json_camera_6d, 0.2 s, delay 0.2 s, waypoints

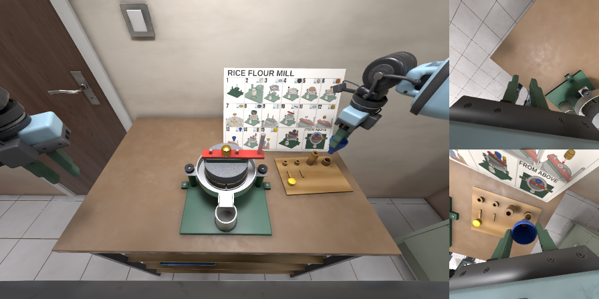R 360 -30 506, 0 68 73, 82 -41 38, 47. L -334 50 333, 0 68 73, 86 -37 36, 24. Base. Head 0 47. Camera 479, 0 -68 -73
{"right": {"position": [0.360, -0.030, 0.506], "rotation": [-0.565, -0.604, 0.562, 0.825, -0.414, 0.384], "gripper": 0.047}, "left": {"position": [-0.334, 0.050, 0.333], "rotation": [-0.516, -0.628, 0.583, 0.856, -0.374, 0.355], "gripper": 0.024}, "base": [0.000, 0.000, 0.000], "head": [0.000, 0.819]}

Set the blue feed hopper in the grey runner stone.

{"right": {"position": [0.267, -0.051, 0.465], "rotation": [-0.565, -0.605, 0.561, 0.825, -0.416, 0.383], "gripper": 0.044}, "left": {"position": [-0.335, 0.050, 0.333], "rotation": [-0.516, -0.628, 0.583, 0.857, -0.374, 0.355], "gripper": 0.024}, "base": [0.000, 0.000, 0.000], "head": [-0.001, 0.816]}
